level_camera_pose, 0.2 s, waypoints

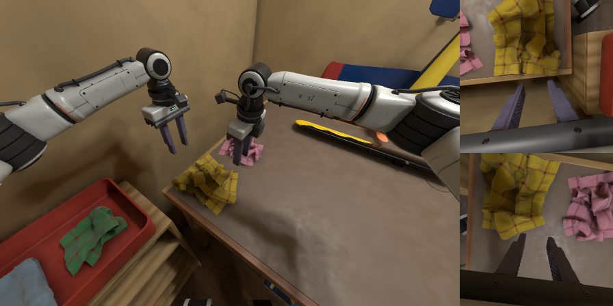R 37 383 363, -7 100 6, 57 -1 82, 41. L -181 366 402, -1 100 -1, -54 -2 -84, 45. Base. Head 0 45. Camera 1305, 0 71 71, 100 0 0
R509596341493600506557499582041 L455592351499600499446498416045 B500500500 E500500

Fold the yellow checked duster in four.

R509596341493600506557500582041 L462595359499600500444500417042 E501500
